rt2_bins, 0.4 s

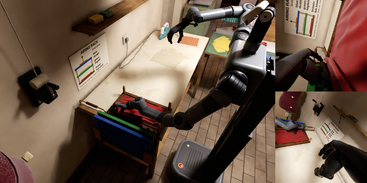R 500 -258 1261, 0 0 -100, 81 58 0, 40, tips 17 19 124, 26 75 125, 6 75 125, -15 75 121. L 700 315 896, 32 61 -73, -95 14 -30, 47, tips 16 -4 126, 27 -89 126, 6 -45 64, -14 -43 56. Base. Camera 169 936 1885, 35 -64 -69, -88 -48 0

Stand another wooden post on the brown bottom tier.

0 128 128 128 128 128 128 149 128 128 128 128 128 128 128 128 128 128 128 128 126 126 133 128 128 128 150 128 126 127 128 130 128 128 128 128 128 128 128 128 128 128
